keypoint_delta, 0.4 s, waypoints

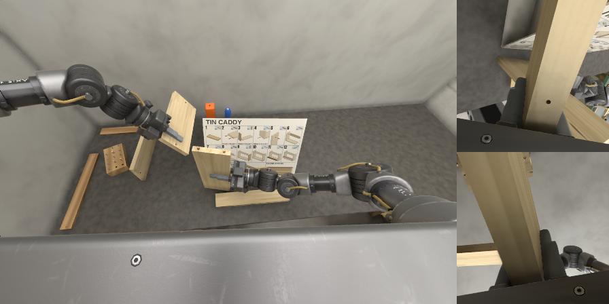R -58 597 274, -99 -1 14, -14 0 -99, 18. L -188 497 359, 59 81 -4, 81 -59 3, 18. Base. Camera 765, 0 85 53, 100 0 0

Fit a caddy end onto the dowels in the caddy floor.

R499501500498502482503502517 L510414489553410486598402488 B500500500
